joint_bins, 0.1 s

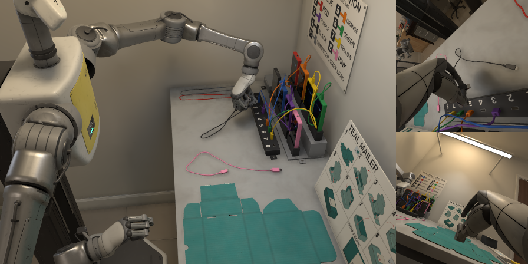R joints -15 69 -69 120 -112 -75 145, 275 -237 99, 84 31 -44, 47 -2 88, 9, tips 17 33 122, 18 68 124, 7 47 81, -11 44 71. L joints 62 55 -70 62 -70 82 27, 662 296 94, 39 -16 -91, 88 35 32, 2, tips 18 -38 121, 19 -63 121, 7 -49 68, -11 -47 60. Torso joints 803. Base. Camera 399 -912 1025, 3 76 -65, 100 -8 -4

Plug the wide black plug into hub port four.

128 128 128 128 128 128 128 22 128 128 128 128 128 128 128 128 128 128 128 128 117 131 138 130 137 113 127 0 128 128 128 128 128 128 128 128 128 128 128 128 128 128 128 128
